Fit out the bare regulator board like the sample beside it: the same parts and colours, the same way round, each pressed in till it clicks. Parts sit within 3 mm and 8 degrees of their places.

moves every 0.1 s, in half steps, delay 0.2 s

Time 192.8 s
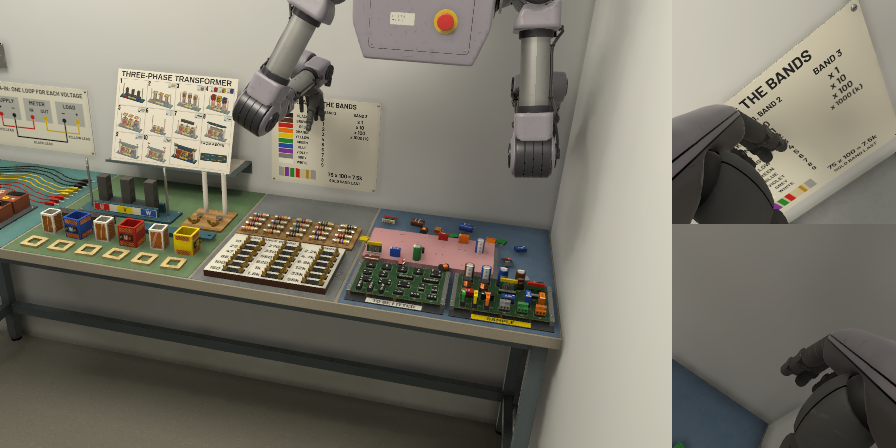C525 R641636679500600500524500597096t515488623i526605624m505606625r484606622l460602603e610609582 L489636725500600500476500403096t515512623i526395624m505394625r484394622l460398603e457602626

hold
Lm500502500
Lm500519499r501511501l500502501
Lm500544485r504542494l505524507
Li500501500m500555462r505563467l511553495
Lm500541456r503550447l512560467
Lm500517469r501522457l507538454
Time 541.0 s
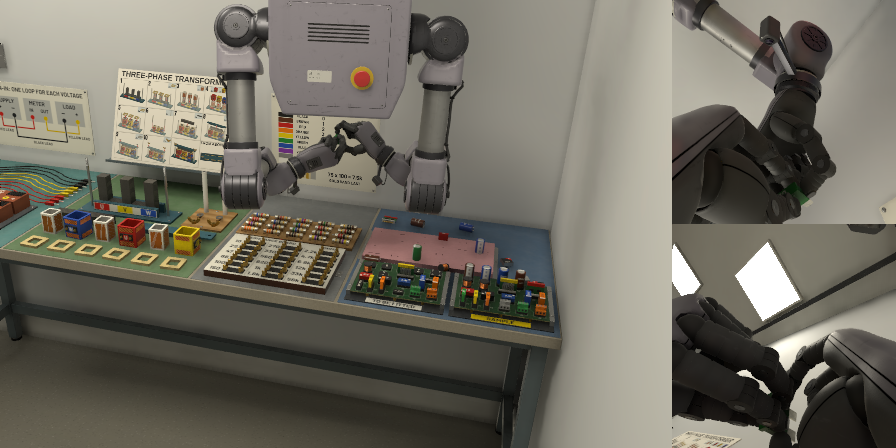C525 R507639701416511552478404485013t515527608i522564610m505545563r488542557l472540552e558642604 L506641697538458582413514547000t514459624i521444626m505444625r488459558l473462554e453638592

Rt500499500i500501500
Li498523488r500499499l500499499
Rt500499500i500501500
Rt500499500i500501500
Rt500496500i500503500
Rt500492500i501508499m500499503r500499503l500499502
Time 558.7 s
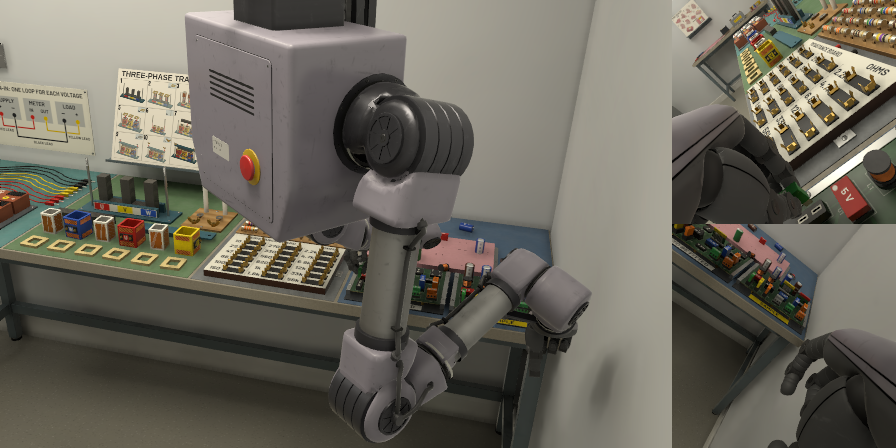C525 R593670481501600501532499595023t515520608i523573609m505543574r489540566l473538559e518641421 L523696608490600502596510473000t515459624i521444625m505444624r488457555l472460551e497632543

L501498502
hold
hold
hold
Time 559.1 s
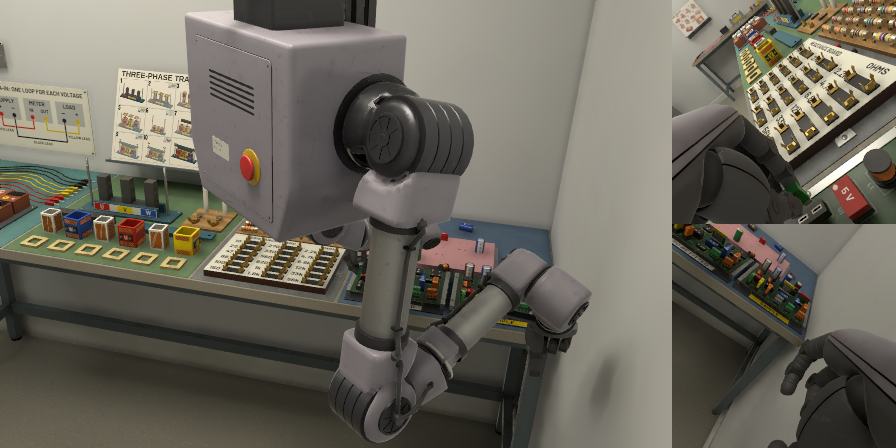C525 R593670481501600501532499595023t515520608i523573609m505543574r489540566l473538559e518641421 L523696608491600502596510473000t516459624i521444625m505445624r488457555l472460551e497632543

L500510500
L500518500502500499500
L500518500
L499514498
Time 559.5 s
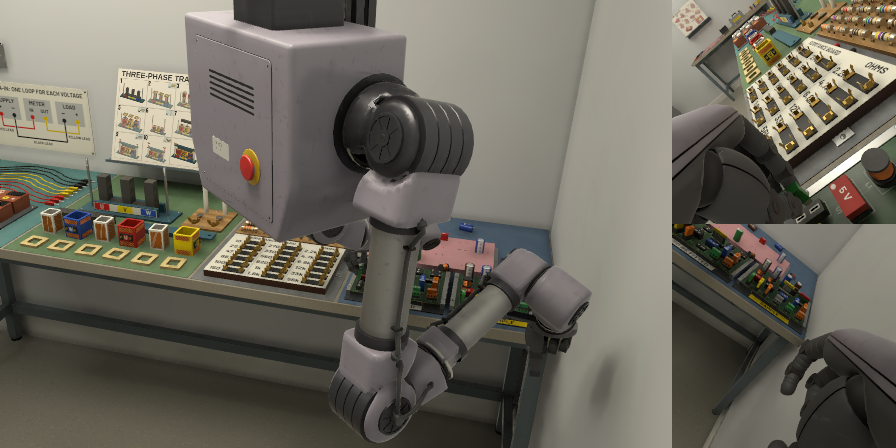C525 R593670481501600501532499595023t515520608i523573609m505543574r489540566l473538559e518641421 L523697608491600502596510473000t516459624i521444625m505445624r488457555l472460551e498632544

L499512498
L498512495
L496514495
L496512495
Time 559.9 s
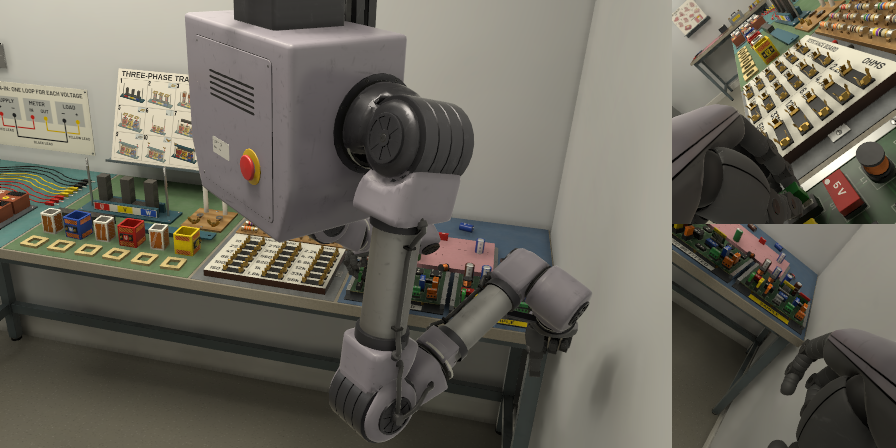C525 R593670481501600501532499595023t515520608i523573609m505543574r489540566l473538559e518641421 L524699608491600503596510473000t515459624i521444625m505445624r488457555l472460551e498631544

hold
Lt506461477m500519489
L498510495t507459475i498526486m500519488
L497514493
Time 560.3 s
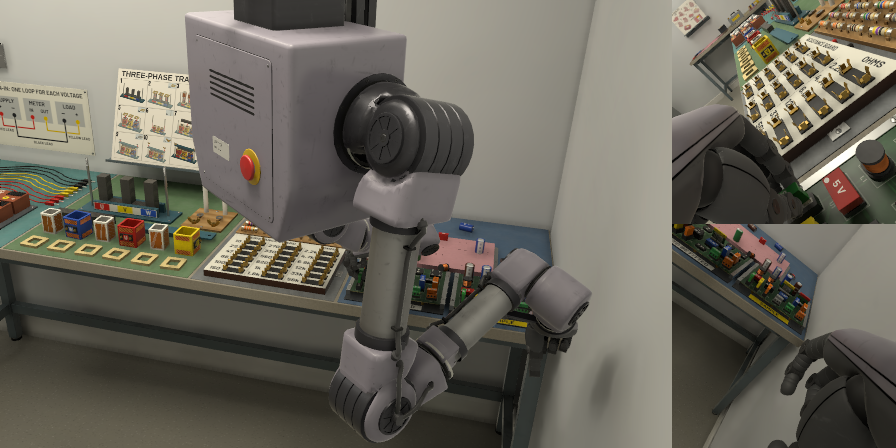C525 R593670481501600501532499595023t515520608i523573609m505543574r489540566l473538559e518641421 L524700608491600503596509473000t515460624i521444625m505445624r488457555l472460551e498632543

L494520492t508458474m500520487
L493522490
L492526486
L491530484t508456471i498524489m500520489
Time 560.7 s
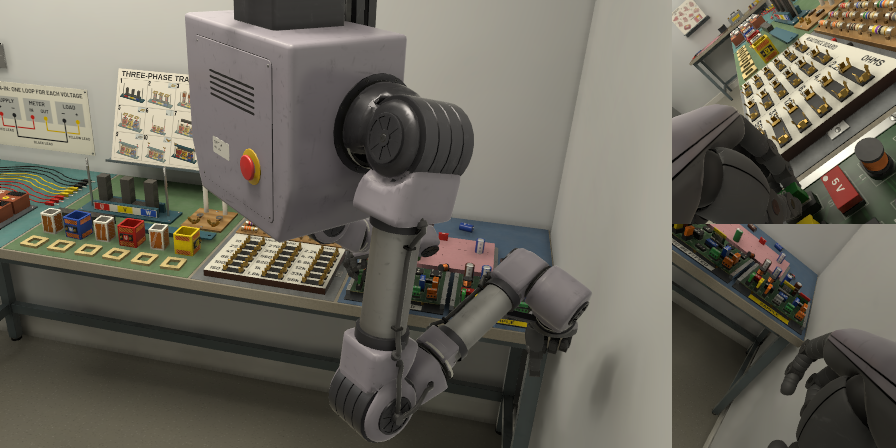C525 R593670481501600501532499595023t515520608i523573609m505543574r489540566l473538559e518641421 L524701608491600504596509473000t515459624i521444625m505445624r488457555l472460551e498632543

L492532482
L490534483
L490534478
hold
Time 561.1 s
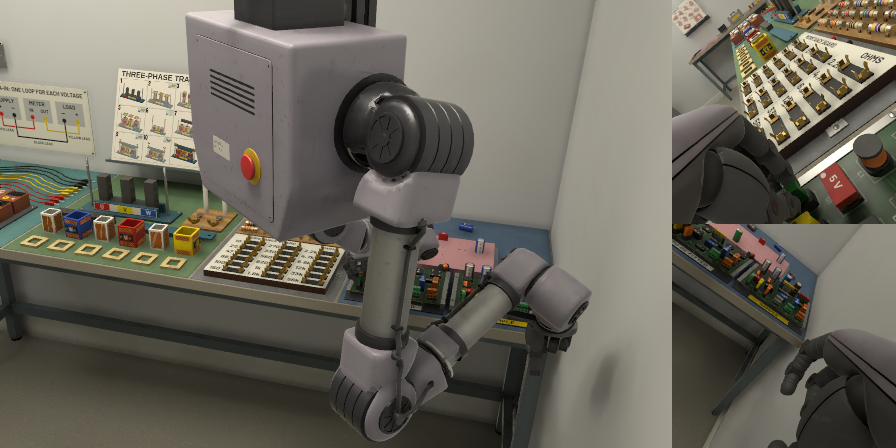C525 R593670482501600501532499595023t515520608i523573609m505543574r489540566l473538559e518641421 L524702608491600504596510473000t515458624i521443626m505443624r488457555l472460551e498632543

L488534479
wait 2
L491526484
L493518490
L496510495
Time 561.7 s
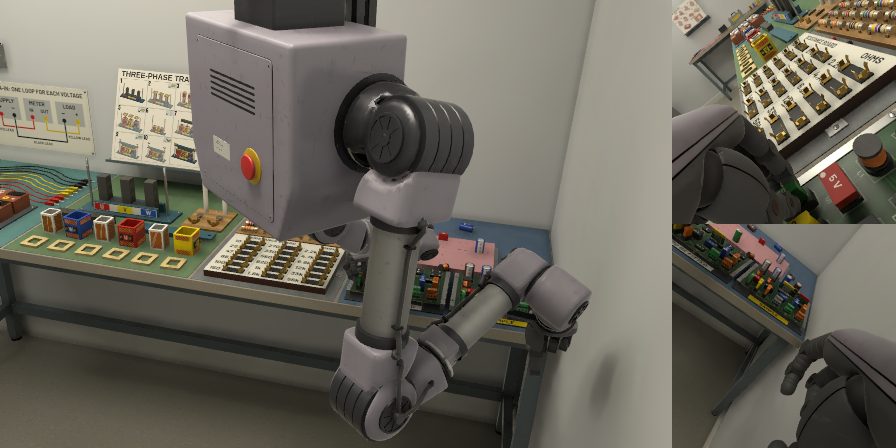C525 R593670482501600501532499595023t515520608i523573609m505543574r489540566l473538559e518641421 L524702608491599505596510473000t515458624i521443626m505443624r488457555l472460551e498632543

L498504501t505466481i498519491m500517491
L498502501t502487495i499507497m500506497
Lt501500500i500499500m500500499
Lt501500500m500499500
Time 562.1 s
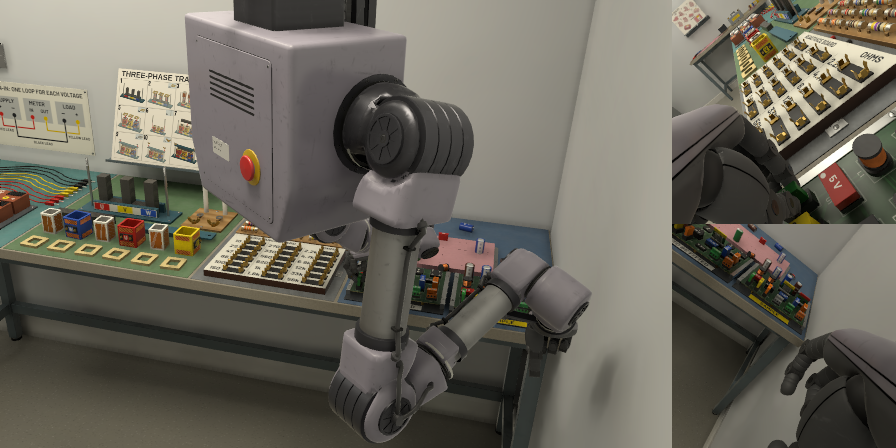C525 R593670481501600501532499595023t515520608i523573609m505543574r489540566l473538559e518641421 L524702608491600503596510473000t514458624i521443626m505443625r488457555l472460551e499631544

Lt500500499i500499500
Lt500500499m500499500
Lt500502499i500497500m500498500
Lt500506500i500496500m500495500r500501503l500501502
Lt500508500i500497499r500503506l501502505
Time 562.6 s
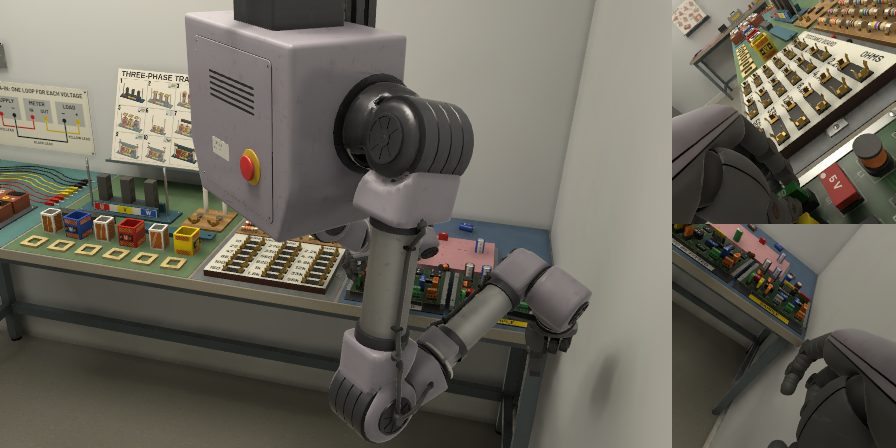C525 R593670481501600501532499595023t515520608i523573609m505543574r489540566l473538559e518641421 L524702608491600503596509473005t515461624i521441626m505441625r488457555l472460551e499631544

Lt500508501i500500499m500498501r500502507l501503505
L502500499t500508501m500501500r500502506l500502505
L504494498t500508502i500501500m500502500r500500505l500501504
L504486498m500502500r500500503l500500503
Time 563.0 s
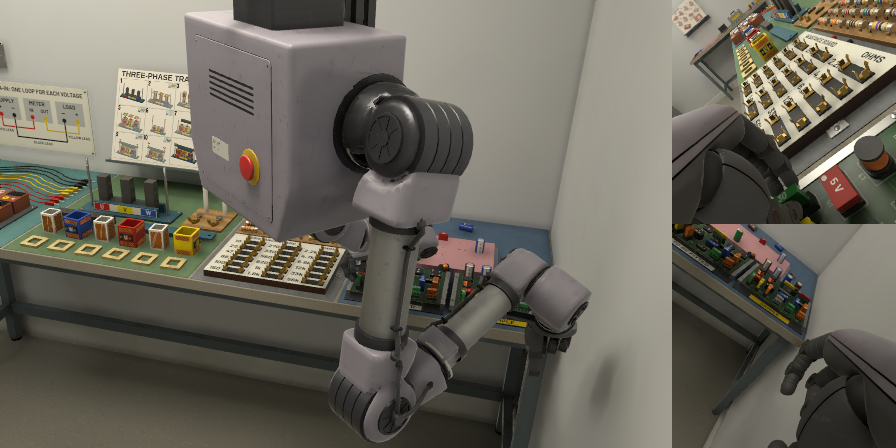C525 R593670481501600501532499595023t515520608i523573609m505543574r489540566l473538559e518641421 L523702608491600503596509473012t515464623i522438625m505437625r489460561l473462555e498631544

L504470498t500507502
L502458499m500501500r500500501
L500448500
L501440502t500497500
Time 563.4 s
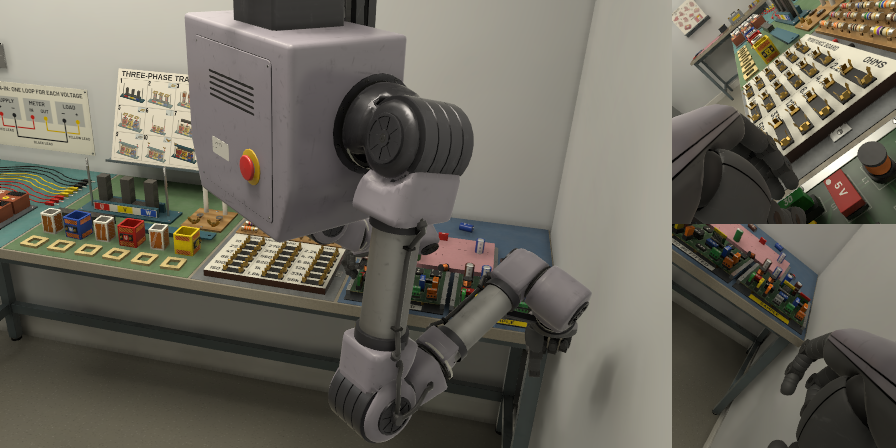C525 R593670481501600501532499595023t515520608i523573609m505543574r489540566l473538559e518641421 L523698608491600503596509473016t515469624i522439625m505439625r489460565l473463559e498632543

L500440500t500495499
L500442500
L500464500
Lt500499500
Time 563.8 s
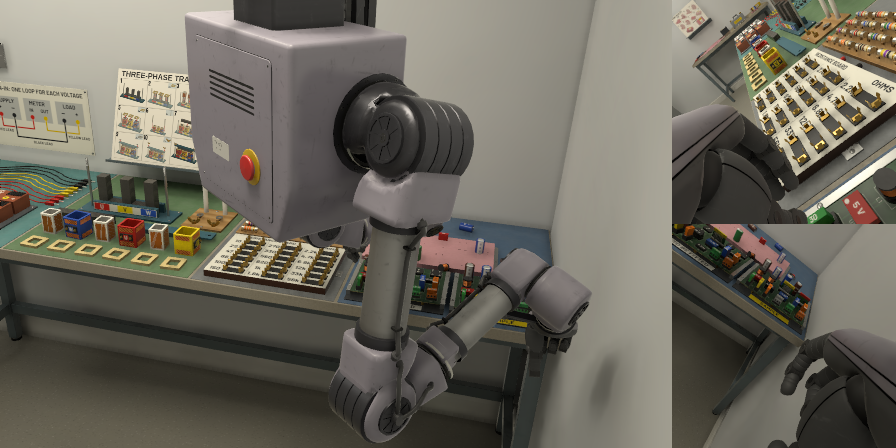C525 R593670481501600501532499595023t515520608i523573609m505543574r489540566l473538559e518641421 L524686608491600503596509473016t515469625i522439625m505439625r489460566l473463559e496633542

L500500500
L500500500
hold
Rt500498504i500503506
Rt500490512i501513514
Rt500478515i502524515
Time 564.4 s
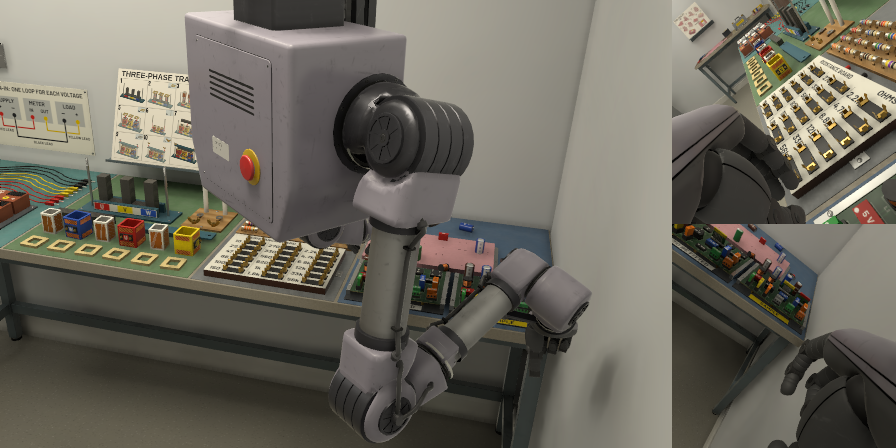C525 R593670481501600501532499595023t515520608i523573609m505543574r489540566l473538559e518641421 L523681608491600503596509473013t515467624i522439625m505439625r489460566l473463559e496633542

Rt500474510i502523508
Rt500479503i501517501
hold
Rt500495499
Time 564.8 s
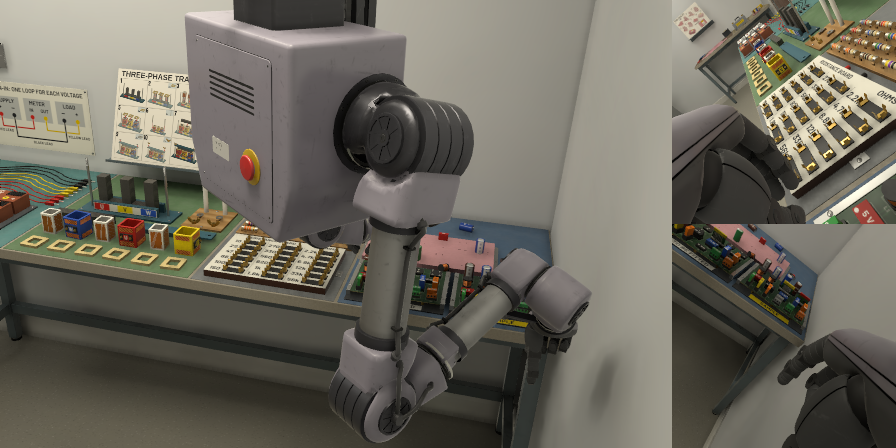C525 R593670481501600501532499595056t515499624i525597626m505543574r489540566l473538559e518641421 L524681608491600503596509473013t515467624i522439625m505439625r489460566l473463559e496633542

hold
hold
hold
L501508493489512496500
L503516488481524491500
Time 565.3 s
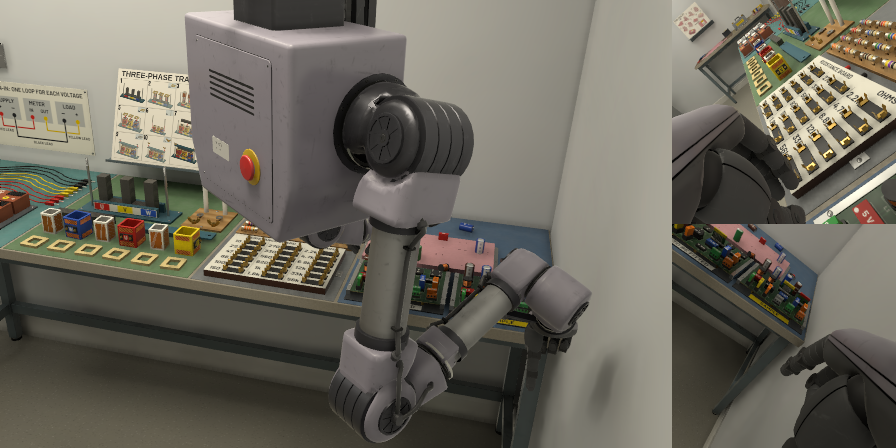C525 R593670481501600501532499595071t515488623i526605625m505543574r489540566l473538559e518641421 L524681608491600503596509473013t515467624i522439625m505439625r489460566l473463559e496633542

L503518483478528490500
L505516482478528490500
L506514484478530490500
L504512485480530489500
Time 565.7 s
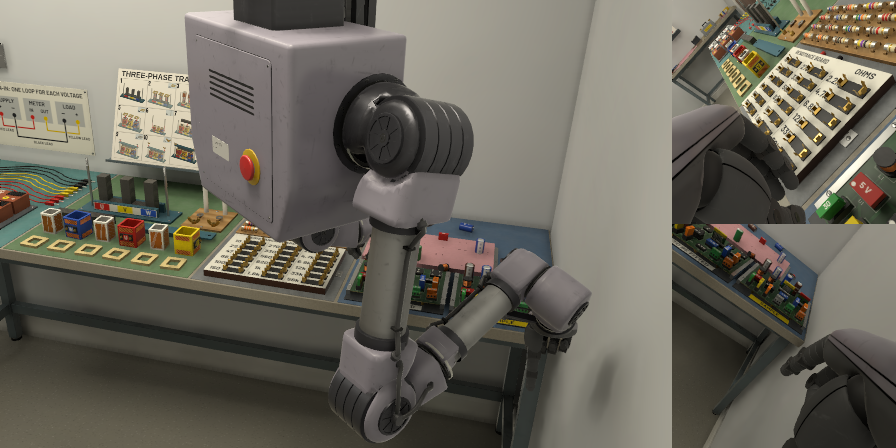C525 R593670481501600501532499595071t515488623i526605625m505543574r489540566l473538559e518641421 L524684605496599491590500457013t515467624i522439625m505439625r489460566l473463559e493635540

L503512483480530489500
L505510482482530488500
L505508482482530488500
L505508482484532489500
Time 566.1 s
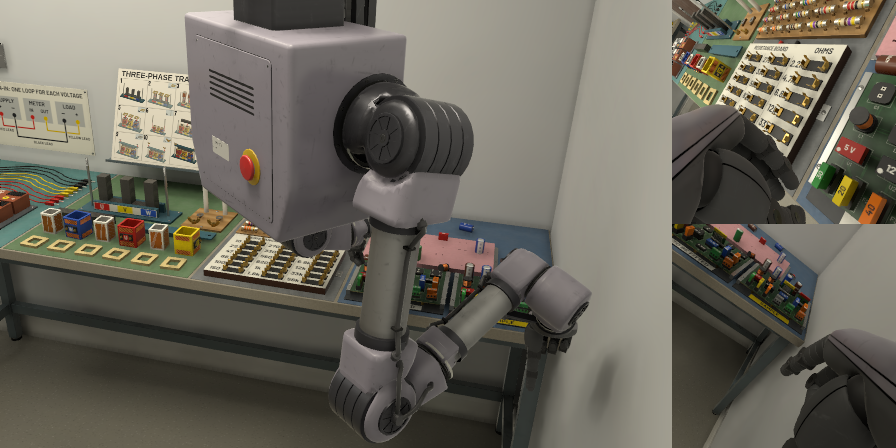C525 R593670481501600501532499595071t515488623i526605625m505543574r489540566l473538559e518641421 L525687601500597476578485439013t515467624i522439625m505439625r489460566l473463559e489636538

L504506480484532489500
L504506480486532489500
L503504483486532489500
L503502483488532488500
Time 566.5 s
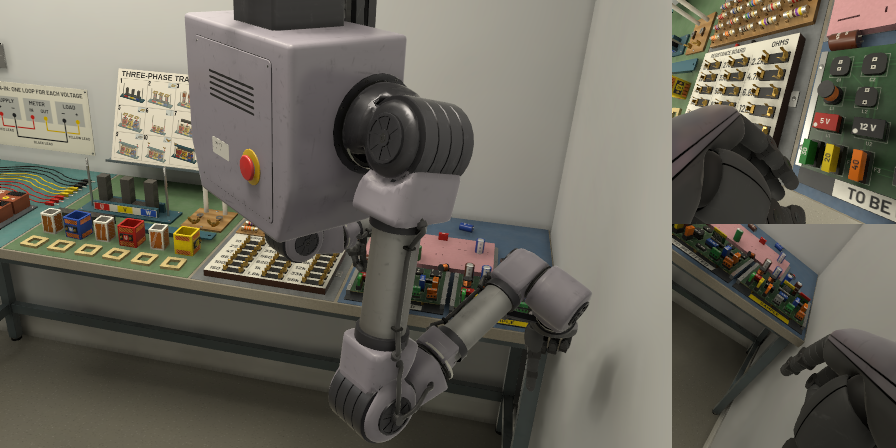C525 R593670481501600501532499595071t515488623i526605625m505543574r489540566l473538559e518641421 L527688596500593464560471425013t515467624i522439625m505439625r489460566l473463559e485638536

L503500483489532490500
L503502481489534490500
L505500482491534489500
L503498483492534488500
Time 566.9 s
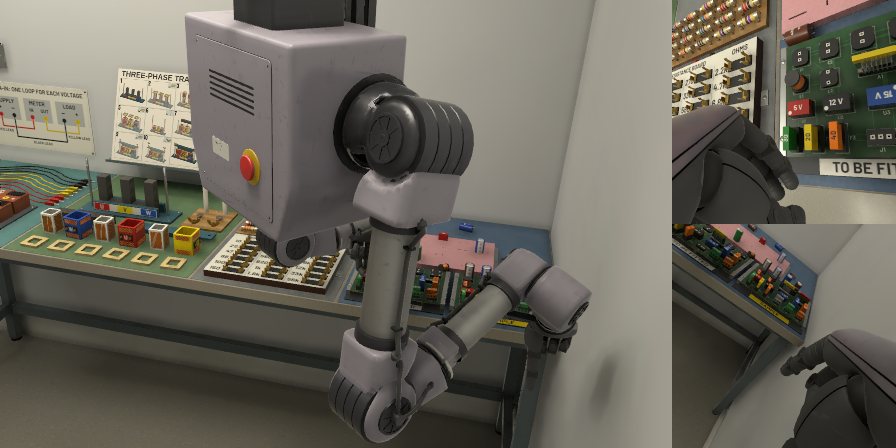C525 R593670481501600501532499595071t515488623i526605625m505543574r489540566l473538559e518641421 L527689592497590456537460416013t515467624i522439625m505439625r489460566l473463559e481639534

L503498481492534488500
L503498481494534487500
L503496481494534487500
L501494482494534487500
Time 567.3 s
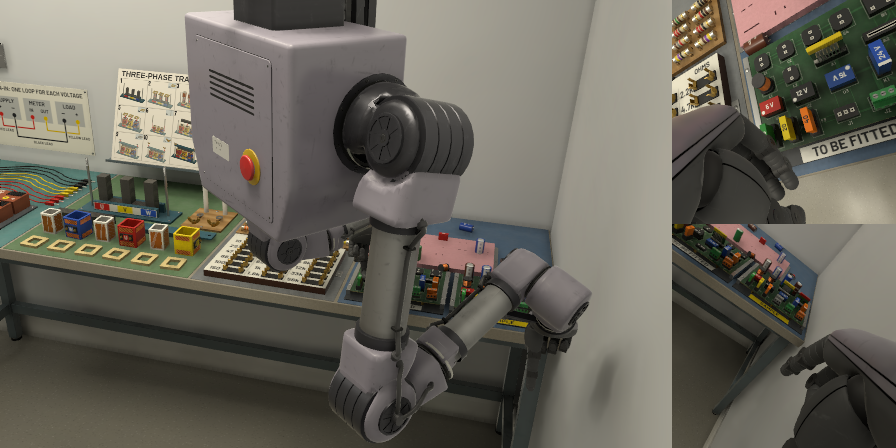C525 R593670481501600501532499595071t515488623i526605625m505543574r489540566l473538559e518641421 L528688588493587452511453413013t515467624i522439625m505439625r489460566l473463559e477640531

L502494484497534488500
L502494484499536487500
L503492481499534487500
L502490484499534487500
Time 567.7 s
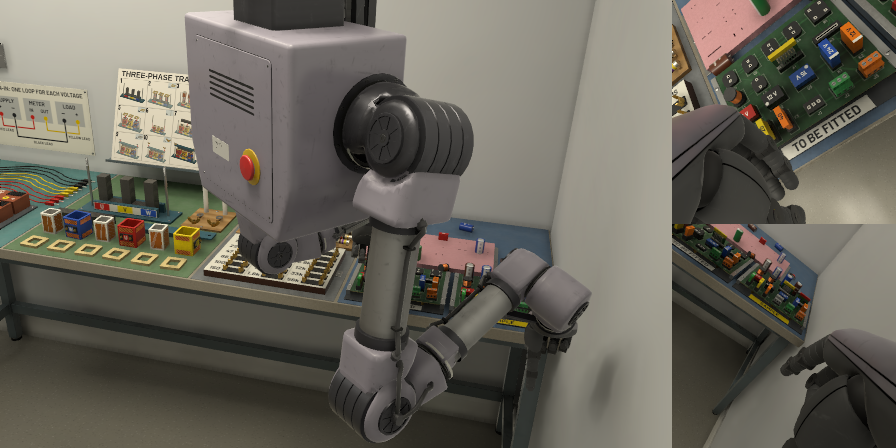C525 R593670481501600501532499595071t515488623i526605625m505543574r489540566l473538559e518641421 L528687584488587452484450415013t515467624i522439625m505439625r489460566l473463559e473641529

L502492484501534488500
L502490484503534488500
L501490482501534487500
L502490484502534486500
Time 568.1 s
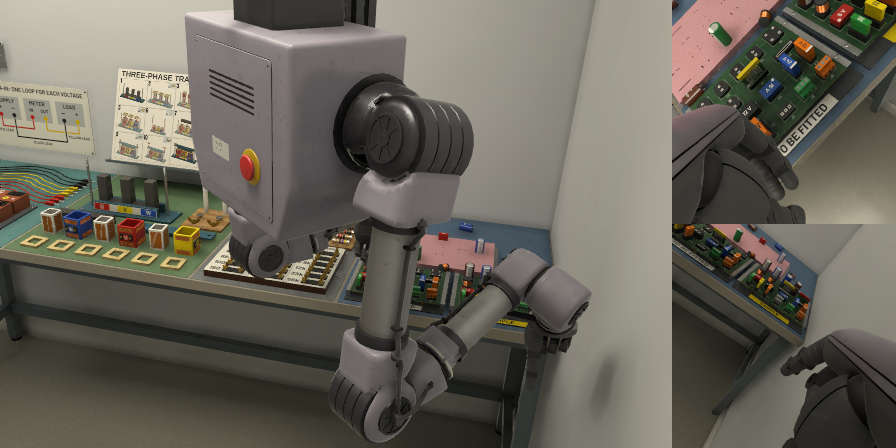C525 R593670481501600501532499595071t515488623i526605625m505543574r489540566l473538559e518641421 L528685581484588456458454422013t515467624i522439625m505439625r489460566l473463559e469642526

L502488486505534487500
L502486484505534487500
L502486484505534487500
L500486485508534488500
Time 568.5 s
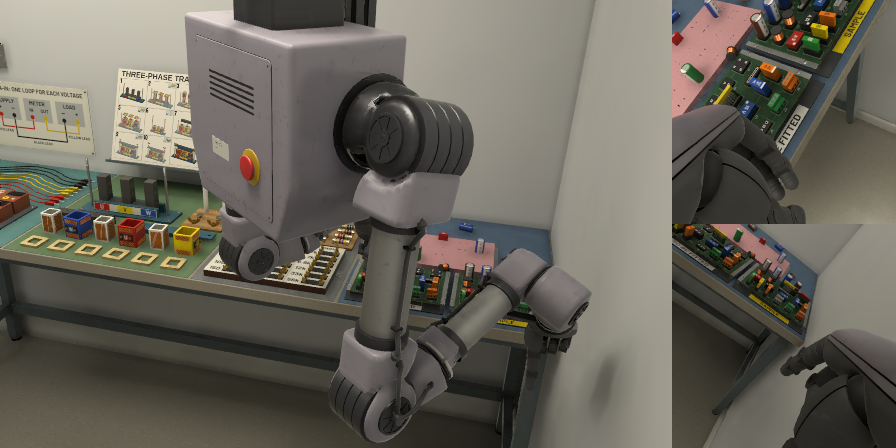C525 R593670481501600501532499595071t515488623i526605625m505543574r489540566l473538559e518641421 L528683578482591462437460433013t515467624i522439625m505439625r489460566l473463559e465642524

L502486486510532487500
L503484483509532485500
L502482484509534485500
L501482487511532486500
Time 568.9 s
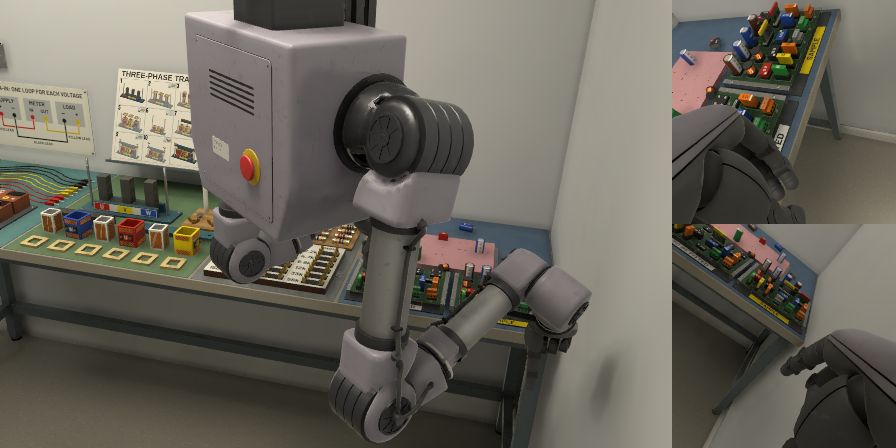C525 R593670481501600501532499595071t515488623i526605625m505543574r489540566l473538559e518641421 L529680575483595473417472452013t515467624i522439625m505439625r489460566l473463559e461642522

L502482486511532486500
L503482483511532486500
L502480486513530485500
L502478486513530485500
